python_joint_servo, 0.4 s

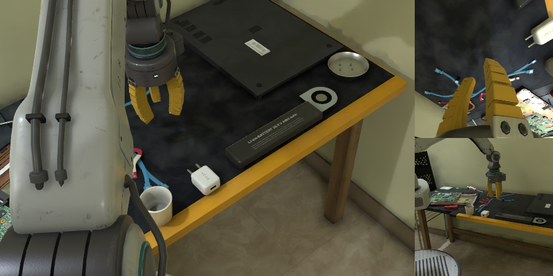R joints -10 62 80 34 75, 569 90 71, 5 1 -100, -91 -42 -5, 37. Torso joints 330. Camera -100 -145 723, 67 15 -73, 15 -99 -7
arm.servo_j([-0.173, 1.086, 1.401, 0.600, 1.313])
arm.gripper.move(0.037)
torso.move(0.330)

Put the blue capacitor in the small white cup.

arm.servo_j([-0.253, 1.286, 0.930, 0.832, 1.318])
arm.gripper.move(0.036)
